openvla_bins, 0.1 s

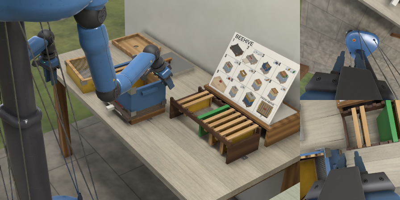R 89 -74 2255, 37 60 71, 57 46 -68, 27. L -464 -91 2236, -1 83 55, 77 36 -53, 32. Base. Camera 1381, 1 -84 -54

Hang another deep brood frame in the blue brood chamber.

143 136 121 128 128 128 73 128 128 128 128 128 128 86 128 128 128
